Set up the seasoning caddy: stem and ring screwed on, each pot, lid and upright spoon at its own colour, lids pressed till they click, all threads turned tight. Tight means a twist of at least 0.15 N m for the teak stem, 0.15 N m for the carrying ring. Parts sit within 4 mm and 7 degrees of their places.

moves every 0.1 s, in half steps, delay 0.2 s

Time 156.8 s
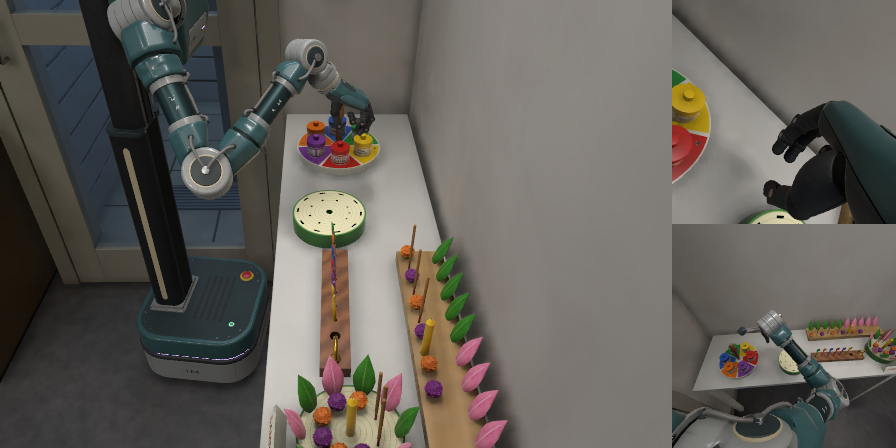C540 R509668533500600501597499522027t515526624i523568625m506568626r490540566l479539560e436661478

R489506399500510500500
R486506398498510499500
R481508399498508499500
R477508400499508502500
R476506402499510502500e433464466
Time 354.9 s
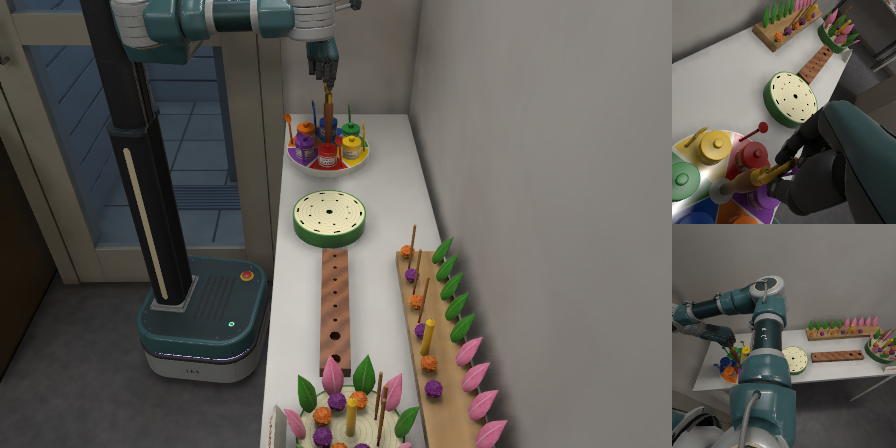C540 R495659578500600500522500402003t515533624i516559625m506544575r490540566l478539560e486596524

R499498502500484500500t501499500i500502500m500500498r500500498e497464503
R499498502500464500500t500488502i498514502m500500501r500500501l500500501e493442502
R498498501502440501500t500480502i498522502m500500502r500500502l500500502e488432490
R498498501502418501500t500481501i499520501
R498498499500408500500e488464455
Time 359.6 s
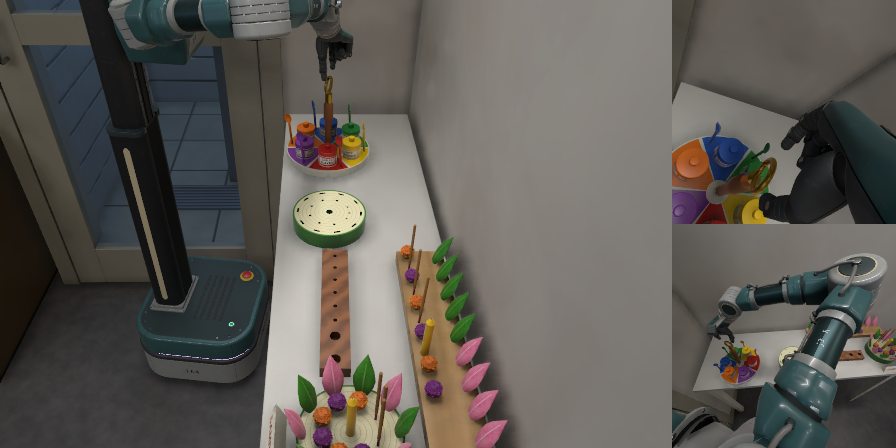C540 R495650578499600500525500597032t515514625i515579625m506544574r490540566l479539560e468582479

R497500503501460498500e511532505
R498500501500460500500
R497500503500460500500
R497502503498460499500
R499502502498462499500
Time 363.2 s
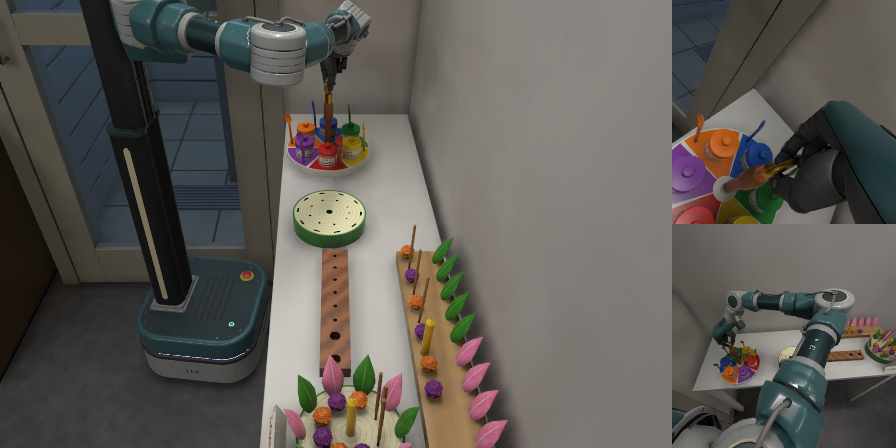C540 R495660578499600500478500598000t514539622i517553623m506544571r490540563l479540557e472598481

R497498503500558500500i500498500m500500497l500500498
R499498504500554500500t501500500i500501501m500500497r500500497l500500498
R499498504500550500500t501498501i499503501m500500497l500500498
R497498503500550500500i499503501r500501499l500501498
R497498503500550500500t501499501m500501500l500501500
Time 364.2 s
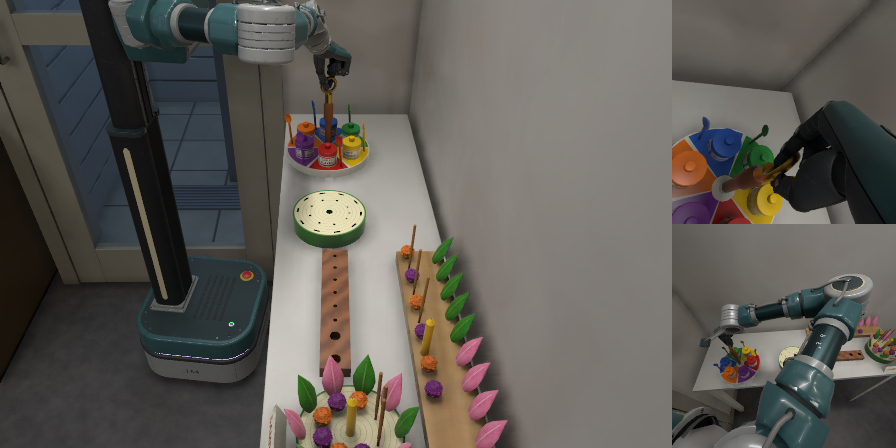C540 R495660578499600500566500576000t512537623i517555624m506544567r490542560l478540554e470590479

R501498502500550500500i499503501m500500502r500499502
R500498500500542500500m500500502r500500502l500500502
R500500500498530499500m500500502r500500502
R500500500498522499500t505499500m500500502
R500498500500518500500i499503500l500500501
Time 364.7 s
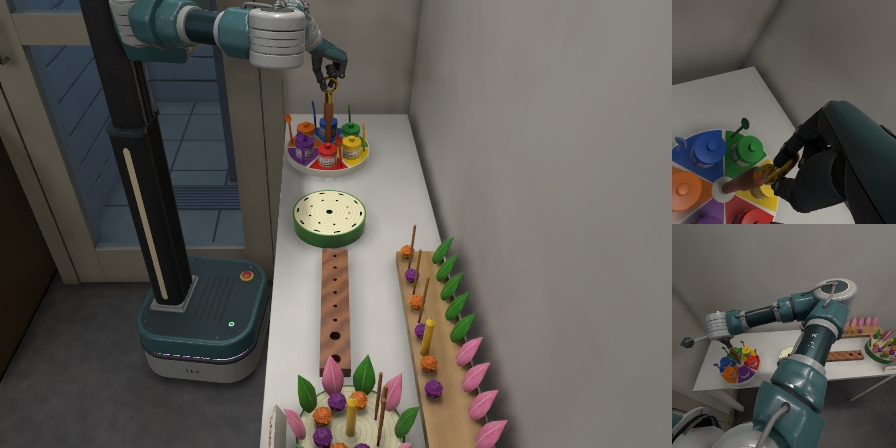C540 R495659578499600501588500548000t511535624i517556625m506544570r490541562l479540557e473593483

R498498499500518500500m500500501r500499501
R498500499500518500500i499504501
R500500500499518502500t505499501m500500501
R499498502499518502500t505501501i499502501
R499498502500518500500t505499501i498503501
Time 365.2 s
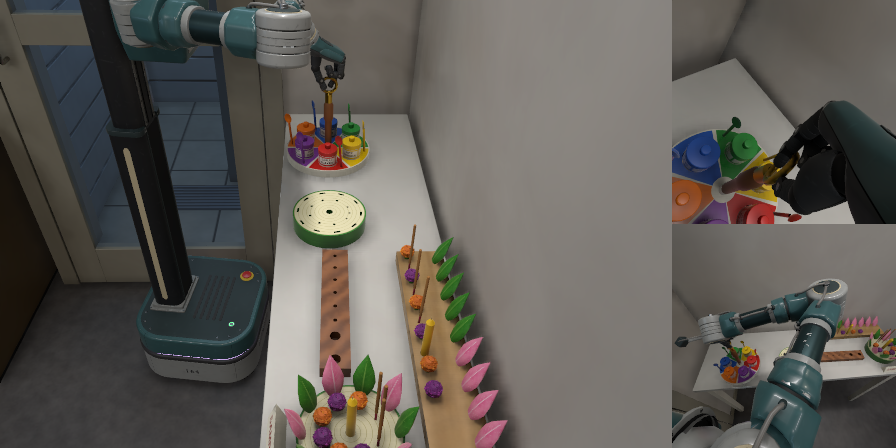C540 R495660578500600501594500534000t510535623i517556624m506544572r490540564l478540558e476594487

R498500499500518500500
R498500499499518502500
R498500499498518501500t506502500i499502500
R498500499498518499500
R498498499500518500500l501500501
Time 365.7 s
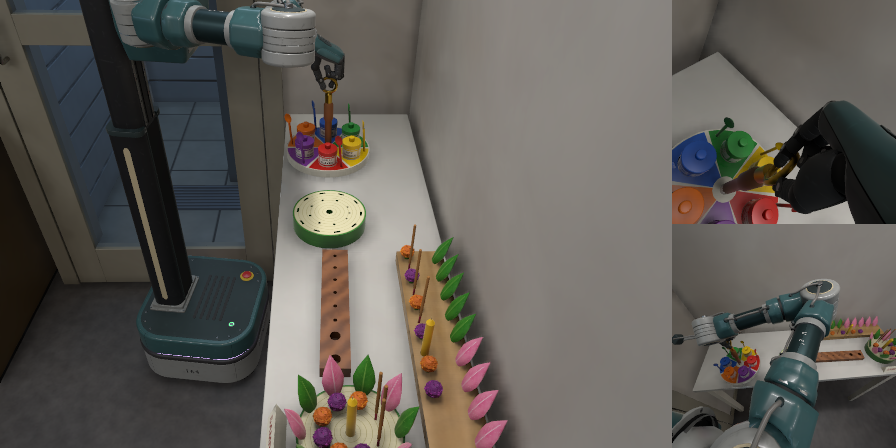C540 R495660579499600501598501520000t509535624i517556625m506544573r490540564l478540558e478595491

R498498499500518500500t506499501i499504501
R500500500500518500500
R498500499499518502500
R498500501500494500500t508502501i499502501
hold
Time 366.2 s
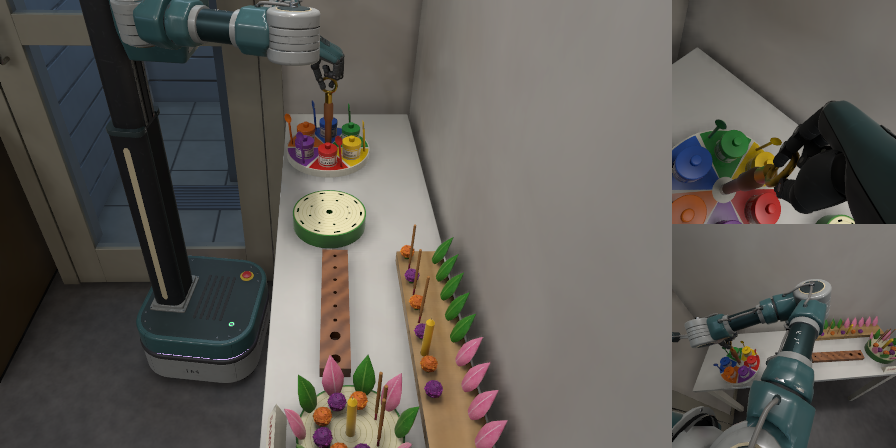C540 R494659579500600501600500505000t506535624i517556625m506544573r490540564l479540559e480596496

hold
R498500501t508499500i499503500
Rt507502500i499500500
R498500501500492500500t507501500i499501500r500500501
R498500501499474502500t507494501i498508501m500500501
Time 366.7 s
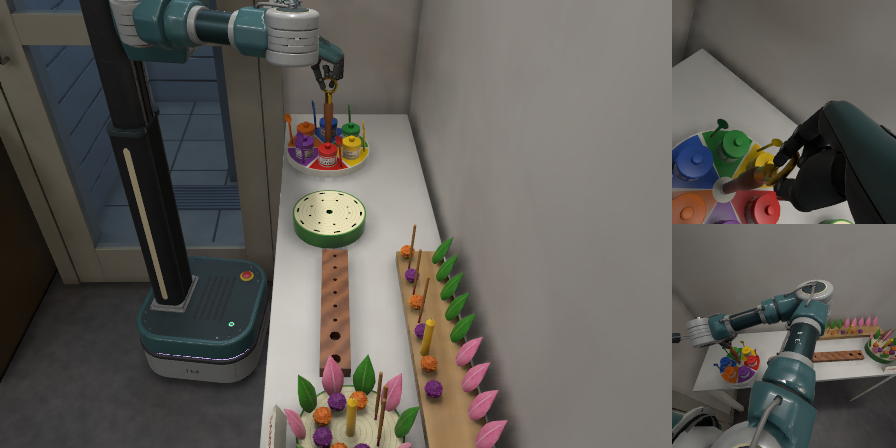C540 R494659579500600501599500511000t508535624i517557625m506544573r490540564l479540559e479596494

R498500499498448501500t507487501i498515500r500500501l500500501e476488454
R498500501499424502500t506485501i499516500m500500502r500500501
R497500503500412500500t504487500i499514500
R498500501500406500500t501494500i500506500e466474453
R499492504502426501500e475456470
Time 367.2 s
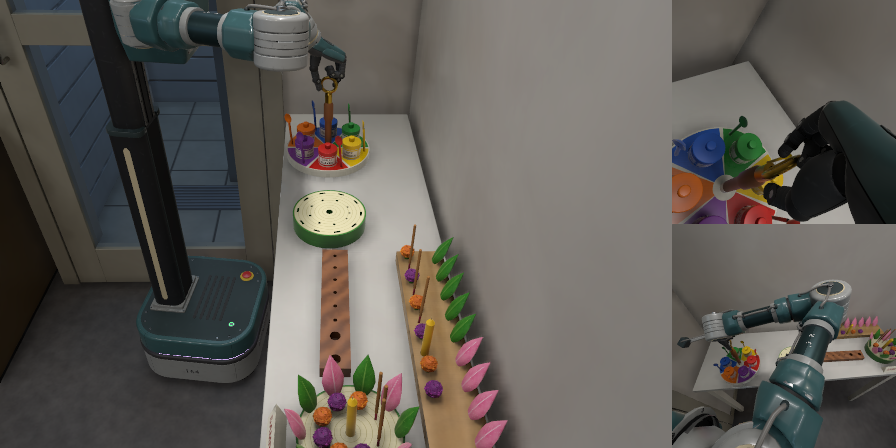C540 R494660579499600499585502552020t515523625i515571625m506544574r490540566l479540559e475595485

R501480504502464499500i500499500e485462485
R499468504t500501500
R497456503500498500500
R496452499500504500500
R498454491500516500500
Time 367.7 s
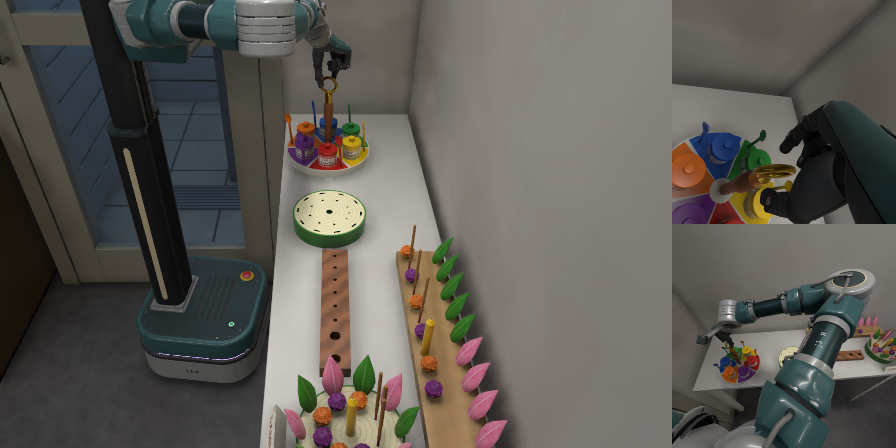C540 R495655579500600500557500582025t515519625i515574625m506544575r490540566l479540560e469586479

R498462479500524500500
R499466460500530500500
R498474448500532500500e462482464
R499484439500534500500
R498492443499532502500
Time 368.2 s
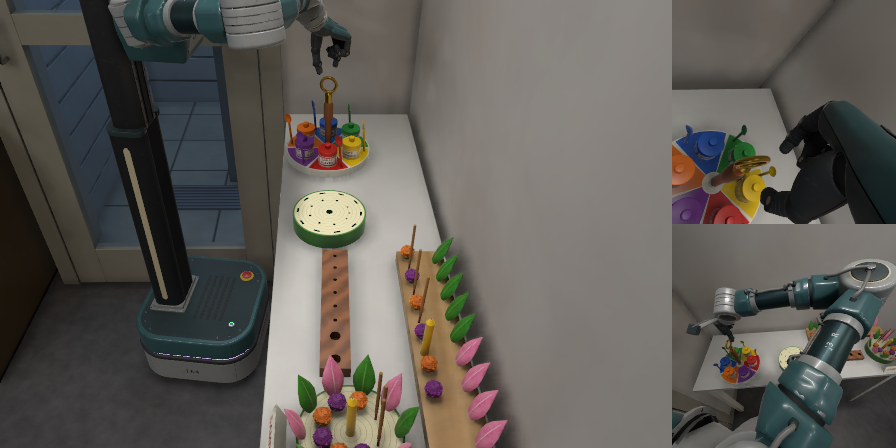C540 R495644570500600500573500569024t516519625i515574625m506544575r490540566l479540560e462580473

R498494449498530501500
R499496460498524499500
R498498470500516500500
R499498483500510500500
hold
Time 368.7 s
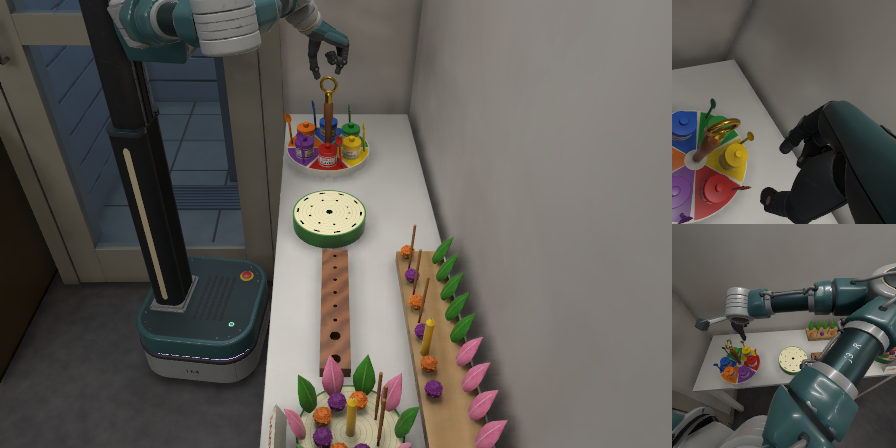C540 R495642558499600500587500550024t516519625i515574625m506544575r490540566l479540560e456580466

R498500501
hold
hold
R504500522498496499500t500505500i500495500
R510500545498490499500e533492530
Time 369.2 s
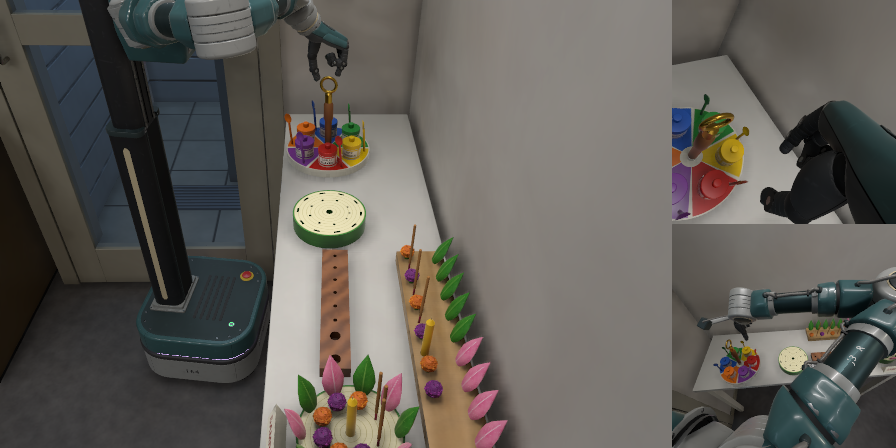C540 R495642556499600500588501547024t516519625i515574625m506544575r490540566l479540560e454580464

R517500571500484500500t500505500i500495500e548488549
R519500587501480498500t500503499m500500499e555490562
R511502599501476498500t500507499i501493499m500500498r500500498l500500499e557496568
R499504599499470498500t500501500i500498500m500499500r499500500l500499500e553502569
R472510583501466496500t500504499i500495499m500500499r500500499l500500499e537506552
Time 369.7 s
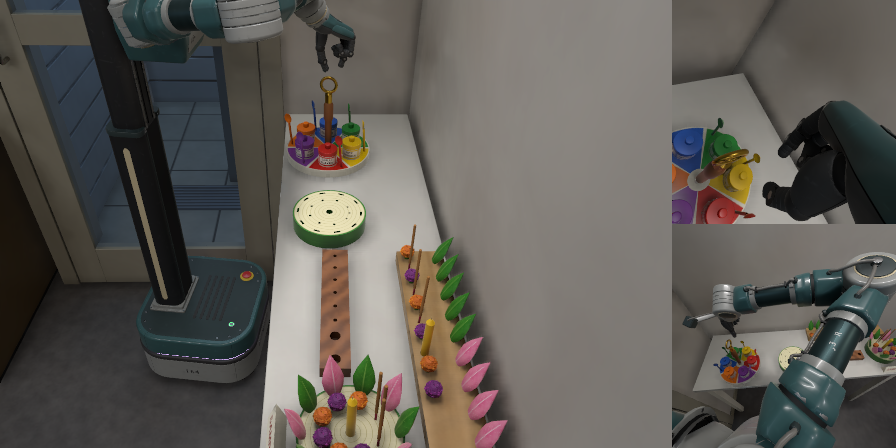C540 R499643574500600500580500560014t516526624i516567625m506544574r490540566l479540559e467578479

R446520559501464496500t499498500i499502500m500500501r500500501l500500501
R422532525501464496500
R408540501501464498500
R408552486501464498500
R416562482499464498500e493540473
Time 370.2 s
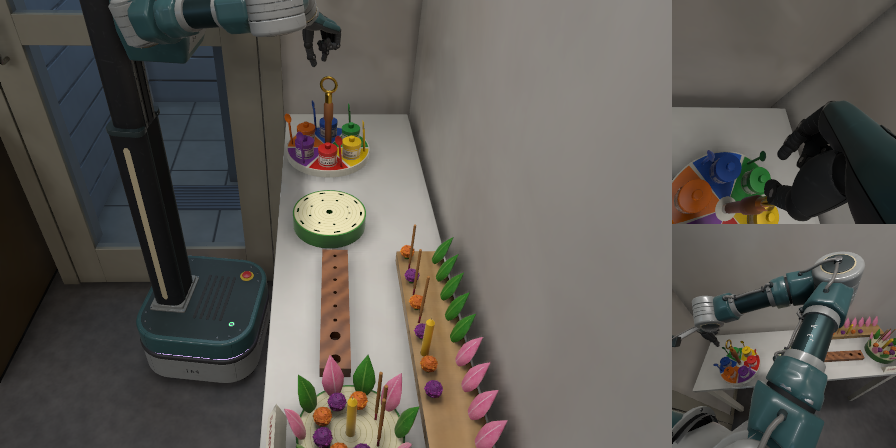C540 R484649586502600500556499583013t515527624i515567625m507544574r490540566l479539560e472581485

R432572483499464498500e494542477
R450578486499464498500e495546480
R469576491501470498500e497550489
R482570497500480500500e502546494
R492558500
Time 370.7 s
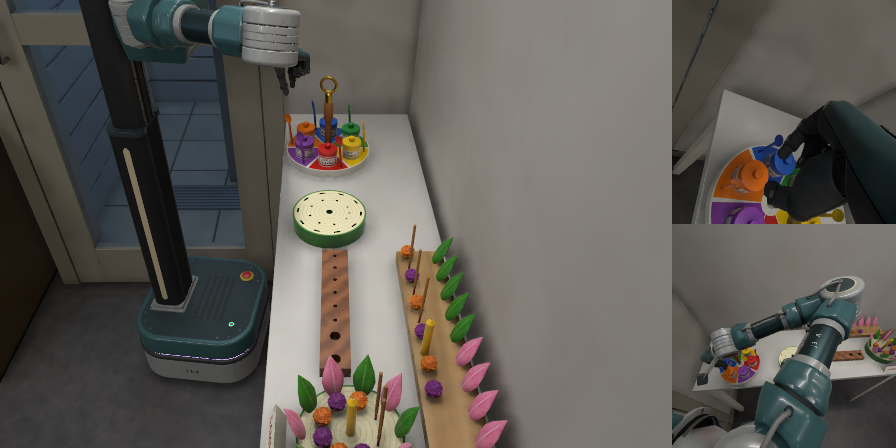C540 R468666582505600501529498596014t515526624i515567625m507544574r490540566l479539560e471591481

R495542503
R499522502
hold
hold
hold
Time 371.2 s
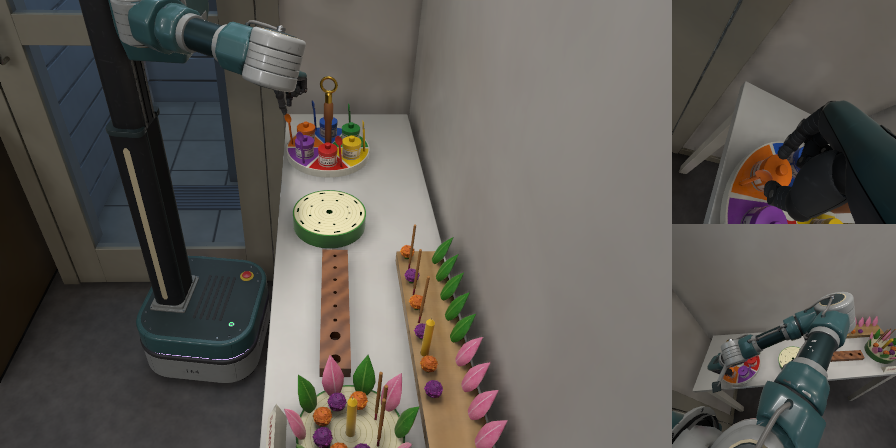C540 R467677581504600501524498597014t515526624i515567625m507544574r490540566l479539560e472601480

R499514504t500504500i500496500
R501530504
R499536504500498500500
R499530502t500503500i500496500
R498518501i500496500
Rt500503500i500496500
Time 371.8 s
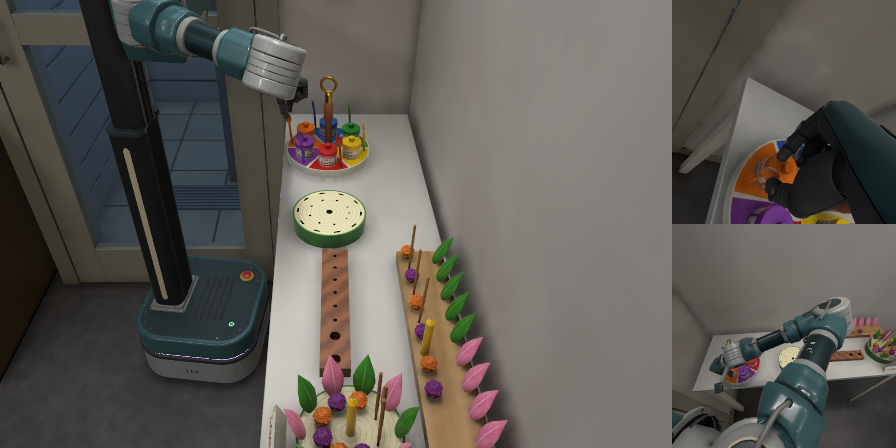C540 R468683582504600501523498597008t515530624i515563625m507544574r490540566l479539560e472607481

Rt500503500i501496500
Rt500503500i501496500
Rt500503500i501496500
Rt500503500i500496500
Rt500503500i500496500
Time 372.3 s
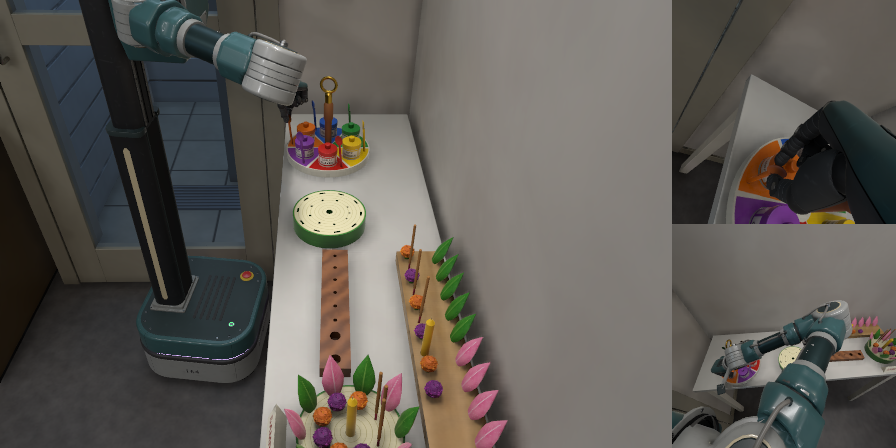C540 R468684582505600501523498597001t515534624i516557625m507544574r490540566l479539560e472607481

Rt500503500i500496500
Rt499500500i500499500
Rt500504499i501495498m500500499r500500499l500500499
Rt501509497i502491496m500500497r500500497l500500497
Rt501511496i502489495l501500497
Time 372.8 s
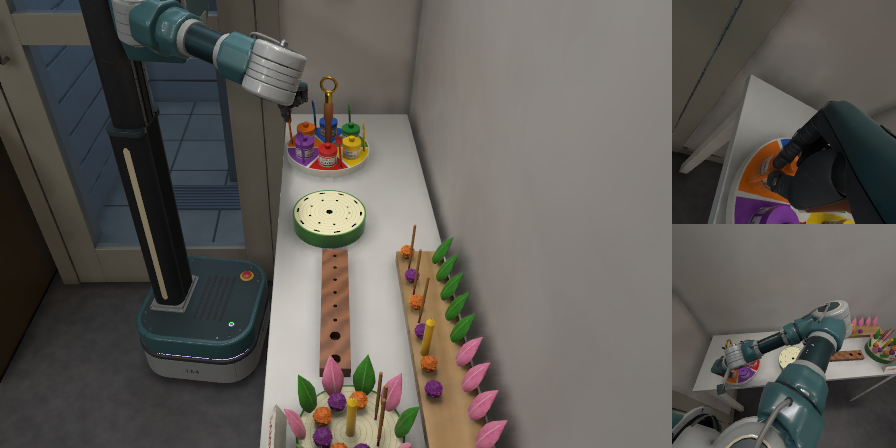C540 R468684582505600502523497597000t515536624i516554626m507544574r490540566l479539560e472607481

Rm500500497r500500497
Rt501510497m500500497r500500497l501501498
Ri502490497m500500497l501500498
R501500502497500503500m500500497r500500497l500500498
R505500504495500509500m500500497r500500497l500500498
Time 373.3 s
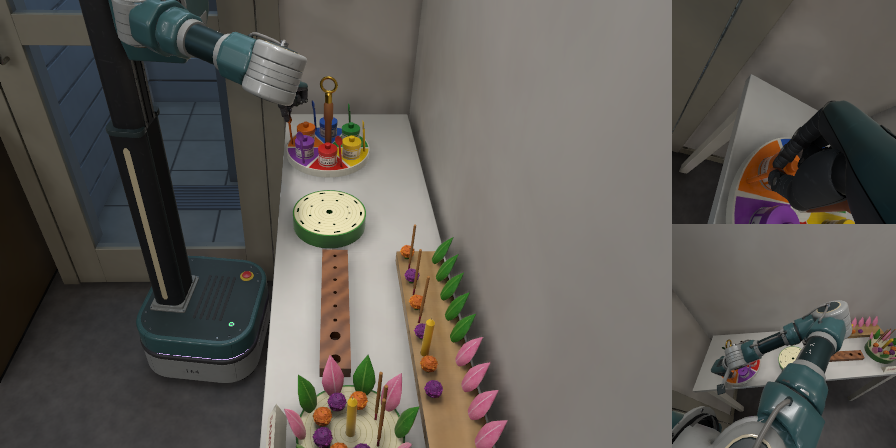C540 R468684582505600501523497597000t515538624i516553625m507544570r490540561l479540556e472607481

R509500505495500511500
R509500505495500511500m500500497r500501498l500501498
R507500504498500508500
R506500502498502506500
Rt502510497i501490496m500501498r499501499l500501498
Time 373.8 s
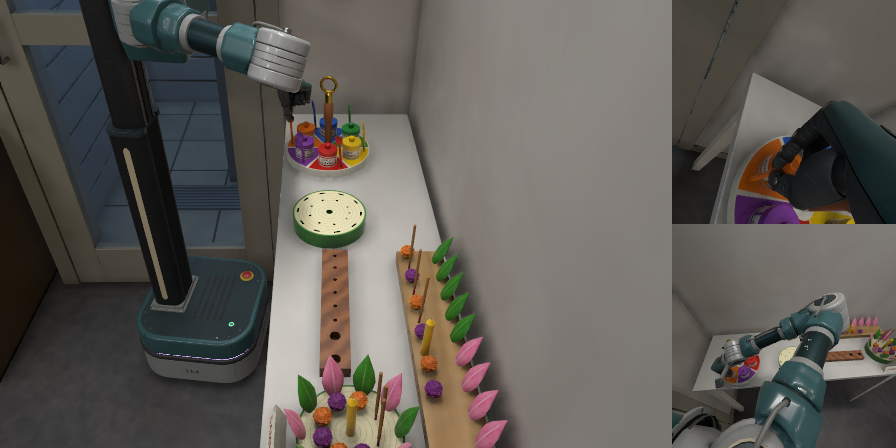C540 R469684582497600498523502597000t515538624i517553625m507544566r491540558l479540553e474602484

hold
hold
Rt503511496r500501499
hold
R497502503
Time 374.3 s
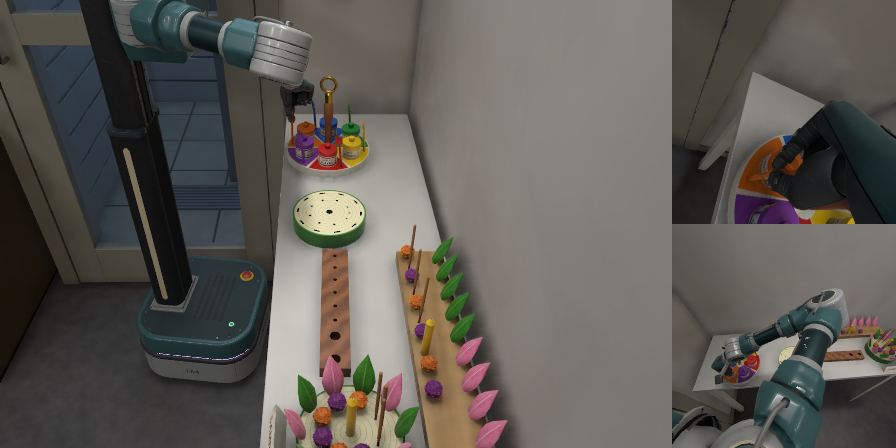C540 R470684582495600497524504597000t515537624i517552625m507545563r490541557l478542551e474601485

Re503492505
hold
hold
hold
hold
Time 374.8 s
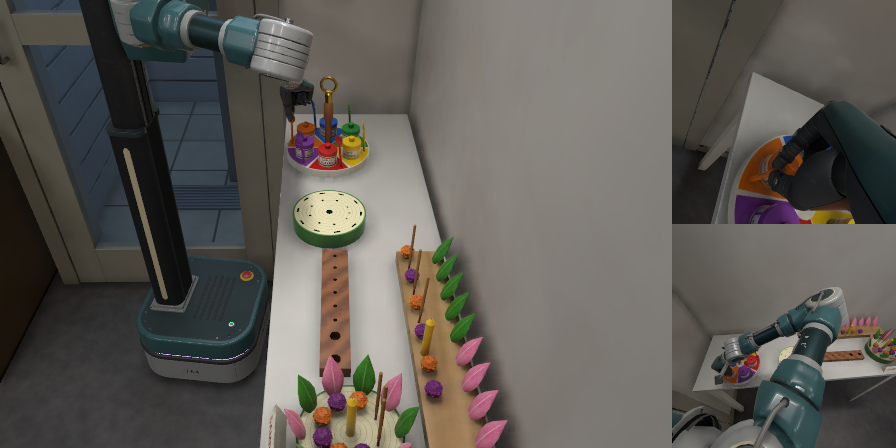C540 R470684582495600498524504597000t515537624i517552625m507545563r490542556l478542551e475600485

R499500504
hold
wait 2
Rt503508498i501493498r500501500
Rt501503499i500498499
Rt500499500i500501500r500499500
